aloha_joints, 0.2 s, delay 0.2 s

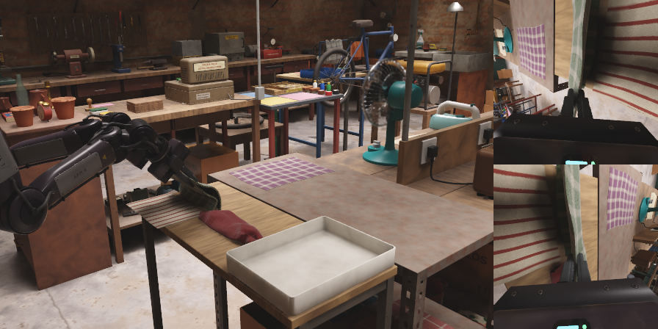R joints 10 -3 -27 96 37 -63 -102, 599 -84 95, 66 1 -75, 75 0 66, 5. L joints 11 -1 -31 95 38 -63 -98, 599 70 96, 66 0 -75, -75 -1 -66, 6. Torso joints 820. Base. Camera 23 -1166 526, 55 78 -30, 81 -59 -3
[0.200, -0.024, -0.539, 1.652, 0.665, -1.108, -1.710, 0.06, 0.170, -0.050, -0.470, 1.672, 0.638, -1.104, -1.773, 0.05, 0.820, 0.000, 0.000, 0.000]

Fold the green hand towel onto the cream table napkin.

[0.065, 0.018, -0.580, 1.715, 0.666, -0.960, -1.677, 0.06, 0.026, -0.013, -0.502, 1.738, 0.624, -0.948, -1.738, 0.03, 0.820, 0.000, 0.000, 0.000]
